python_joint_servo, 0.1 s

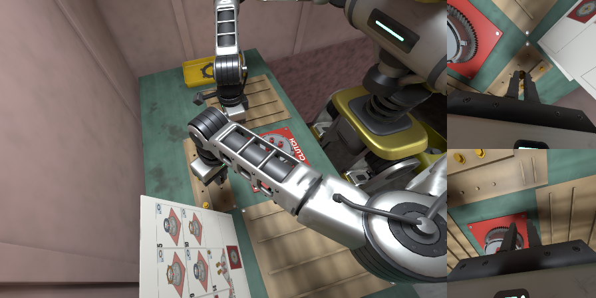R joints 93 28 -106 103 -90 75 -106, 414 -84 94, -1 0 -100, 1 -100 0, 21. L joints 85 22 -92 81 -94 85 -2, 497 77 108, 1 -1 -100, 88 47 1, 11. Torso joints 466. Base. Camera 505 312 599, -7 -54 -84, -96 26 -9
right.servo_j([1.631, 0.496, -1.849, 1.798, -1.566, 1.315, -1.856])
right.gripper.move(0.021)
left.servo_j([1.488, 0.384, -1.610, 1.420, -1.643, 1.480, -0.036])
left.gripper.move(0.011)
torso.move(0.466)
base.move(0.000, 0.000, 0.000)

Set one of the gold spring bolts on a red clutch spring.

right.servo_j([1.590, 0.435, -1.838, 1.562, -1.546, 1.314, -2.028])
left.servo_j([1.500, 0.484, -1.605, 1.685, -1.640, 1.507, 0.129])
left.gripper.move(0.000)
